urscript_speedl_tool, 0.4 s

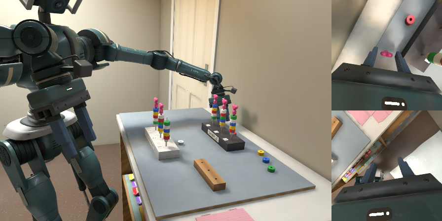R -166 215 441, 33 94 -8, -25 0 -97, 60. L 300 413 1136, 22 93 -30, -80 -1 -60, 49. Base. Camera 460, 1 31 95, 100 -2 0

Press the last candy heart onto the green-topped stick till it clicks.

speedl(in_tool([0.000, 0.000, 0.000, 0.00, 0.00, 0.00]), a=5) # right
rq_move(116) # right
speedl(in_tool([0.001, 0.001, 0.001, 0.02, 0.00, 0.01]), a=5) # left
rq_move(201) # left
set_base([0.000, 0.000, 0.000])
